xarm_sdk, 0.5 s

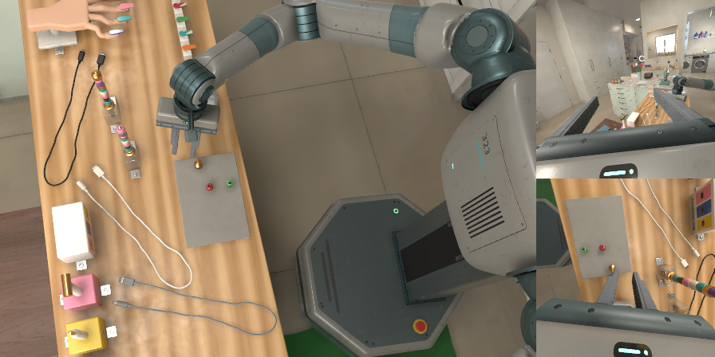R 629 -261 893, 13 15 -98, 97 -22 10, 31. L 633 273 1283, 60 -80 -7, -80 -60 0, 128. Base. Camera 602 218 2115, -12 -30 -95, -99 13 9
right.set_servo_cartesian([629.2, -260.8, 892.8, 174.4, -10.2, 78.2])
right.set_gripper_position(206)
left.set_servo_cartesian([633.0, 273.5, 1283.2, 177.6, -85.9, -50.7])
left.set_gripper_position(850)
base.move(0.0, 0.0, 0.0)

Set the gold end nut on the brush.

right.set_servo_cartesian([599.8, -249.6, 860.0, 179.8, -0.3, 91.7])
left.set_servo_cartesian([633.1, 273.9, 1282.9, 178.1, -86.0, -51.3])
base.move(0.1, 0.0, 0.0)
